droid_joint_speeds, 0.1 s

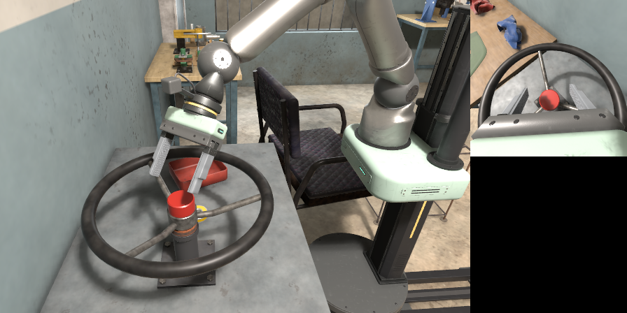R joints -25 33 4 86 30 28 132, 639 371 239, 39 50 -77, 79 -62 0, 84. Torso joints 485. Base. Camera 566 852 589, -6 -84 -54, -100 8 0

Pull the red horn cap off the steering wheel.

[0.11, 0.04, 0.12, 0.05, 0.05, -0.04, -0.17, 0.24, -0.001, 0.000, 0.000, 0.00]
